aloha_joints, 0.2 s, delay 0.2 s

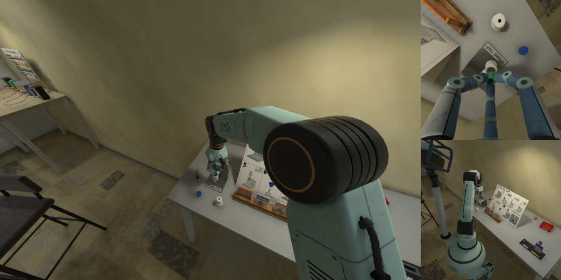R joints -28 30 84 -4 59 -57, 480 260 129, 0 0 -100, 5 100 0, 13, tips 0 -15 146, 13 8 146, -12 6 146. Torso joints 267. Base. Camera 57 223 666, 76 11 -65, 15 -99 0
[-0.492, 0.517, 1.471, -0.076, 1.028, -0.997, 0.09, 0.000, -0.015, 0.146, 0.013, 0.008, 0.146, -0.012, 0.006, 0.146, 0.267, 0.000, 0.000, 0.000]

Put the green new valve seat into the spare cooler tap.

[-0.488, 0.546, 1.496, -0.079, 0.972, -0.996, 0.00, 0.001, -0.007, 0.143, 0.004, 0.002, 0.141, -0.003, 0.002, 0.142, 0.267, 0.000, 0.000, -0.001]
